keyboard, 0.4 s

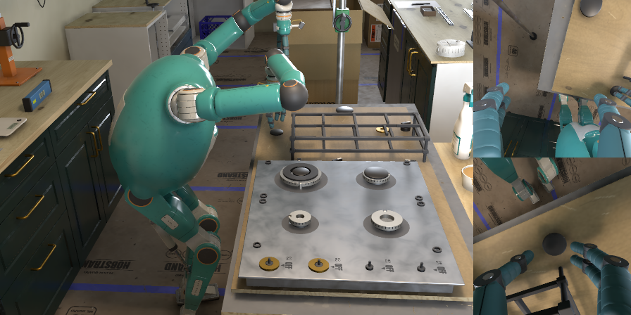R 104 799 1855, -1 100 -1, 44 1 90, 56, tips 0 -37 145, 12 36 146, -12 36 146. L 159 638 2142, 0 100 1, 7 1 -100, 126, tips 0 75 145, 12 -74 147, -12 -74 147. Base. Camera 868, -2 45 89, 100 5 0

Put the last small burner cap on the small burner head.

R> f1 w2
